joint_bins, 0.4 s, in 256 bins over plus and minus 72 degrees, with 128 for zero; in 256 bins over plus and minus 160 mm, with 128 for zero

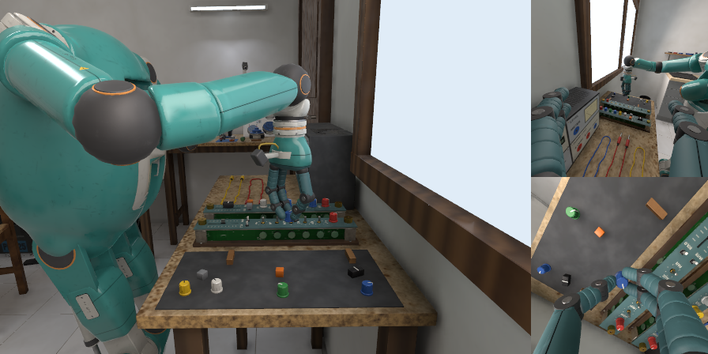R joints 58 53 -44 100 -108 100 99, 465 -230 96, 1 0 -100, -66 75 -1, 6, tips 0 -12 145, 12 12 147, -12 12 146. L joints 19 38 37 111 -60 91 -128, 368 293 339, 29 -96 -7, -96 -29 4, 126, tips 0 75 145, 12 -74 147, -12 -74 147. Torso joints 486. Base. Camera 425 -809 314, -1 97 -25, 100 1 -2

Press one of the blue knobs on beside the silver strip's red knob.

140 104 127 99 118 131 191 0 128 128 128 128 128 128 128 128 128 128 128 128 128 128 128 128 255 128 128 128 128 128 128 128 128 128 128 128 128 128
